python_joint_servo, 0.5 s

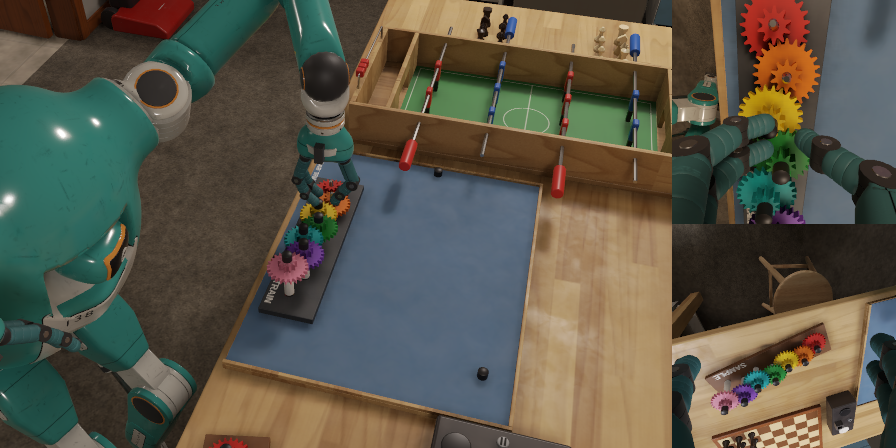R joints 125 110 -53 133 130 -91 -38, 333 -251 251, 16 23 -96, -17 96 20, 126, tips 0 -75 146, 12 74 147, -12 74 147. L joints 91 116 -54 137 -70 82 64, 340 338 98, 0 0 -100, 96 29 0, 15, tips 0 17 145, 12 -15 146, -12 -15 146. Torso joints 362. Base. Camera 855 -462 952, -38 61 -70, 85 53 0
right.servo_j([2.177, 1.923, -0.930, 2.327, 2.268, -1.593, -0.661])
right.gripper.move(0.126)
right.move_thumb(0.000, -0.075, 0.146)
right.move_index(0.012, 0.074, 0.147)
right.move_middle(-0.012, 0.074, 0.147)
left.servo_j([1.582, 2.018, -0.948, 2.394, -1.226, 1.432, 1.126])
left.gripper.move(0.015)
left.move_thumb(0.000, 0.017, 0.145)
left.move_index(0.012, -0.015, 0.146)
left.move_middle(-0.012, -0.015, 0.146)
torso.move(0.362)
base.move(0.000, 0.000, 0.000)

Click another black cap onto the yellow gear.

right.servo_j([2.177, 1.920, -0.930, 2.325, 2.267, -1.595, -0.659])
left.servo_j([1.571, 2.017, -0.958, 2.400, -1.241, 1.416, 1.128])
left.gripper.move(0.016)
left.move_index(0.012, -0.017, 0.147)
left.move_middle(-0.012, -0.017, 0.147)
